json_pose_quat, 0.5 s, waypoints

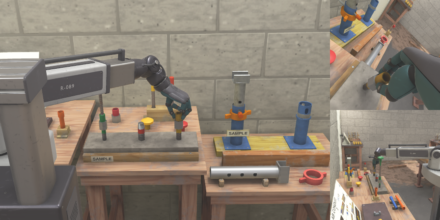R 495 -485 916, 0 1 -100, 0 -100 -1, 17, tips 16 31 122, 24 64 123, 7 64 123, -8 28 68, -17 30 58. Base. Camera -829 -454 1566, 90 1 -43, 1 -100 -2
{"arm": {"position": [0.495, -0.485, 0.916], "rotation": [0.006, -1.000, -0.001, -0.001], "gripper": 0.017, "thumb": [0.016, 0.031, 0.122], "index": [0.024, 0.064, 0.123], "middle": [0.007, 0.064, 0.123], "ring": [-0.008, 0.028, 0.068], "little": [-0.017, 0.030, 0.058]}, "base": [0.000, 0.000, 0.000]}

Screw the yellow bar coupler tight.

{"arm": {"position": [0.494, -0.485, 0.917], "rotation": [0.002, -0.907, 0.420, 0.004], "gripper": 0.002, "thumb": [0.018, 0.056, 0.111], "index": [0.022, 0.051, 0.119], "middle": [0.006, 0.051, 0.117], "ring": [-0.008, 0.029, 0.064], "little": [-0.016, 0.031, 0.058]}}
